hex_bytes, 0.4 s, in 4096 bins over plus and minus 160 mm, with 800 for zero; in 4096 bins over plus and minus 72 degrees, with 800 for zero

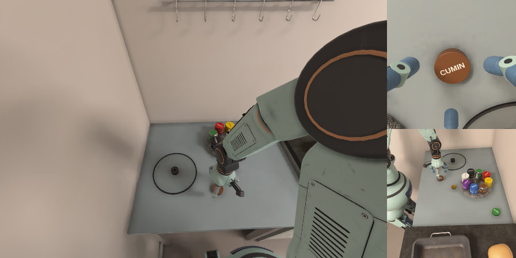R 112 634 254, 0 100 0, -100 0 -4, 78, tips 0 -47 146, 41 23 147, -41 23 147. Base. Camera 692, 0 74 68, 100 0 0

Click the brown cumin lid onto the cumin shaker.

8068139078008008008AE80086880079E7C880385E7CC7FF800800800
